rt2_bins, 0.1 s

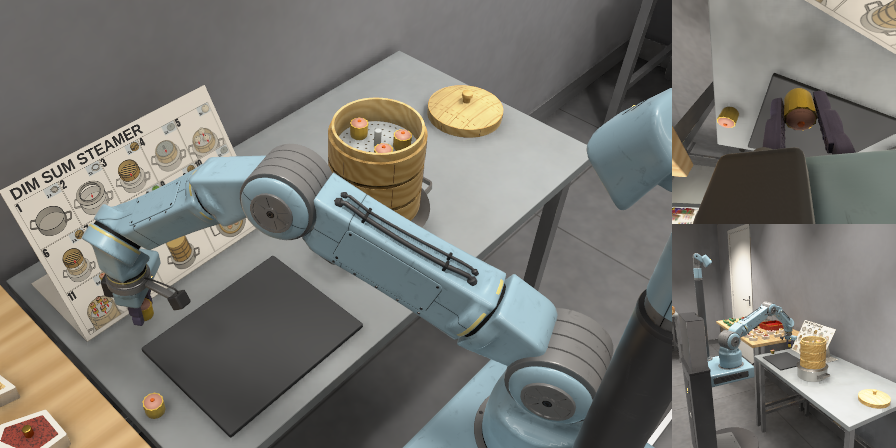R 665 258 81, 0 1 -100, 56 -83 -1, 30. Base. Camera -120 596 1085, 49 -51 -70, -72 -70 1

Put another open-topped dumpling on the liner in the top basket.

0 125 112 138 128 128 135 151 128 128 128
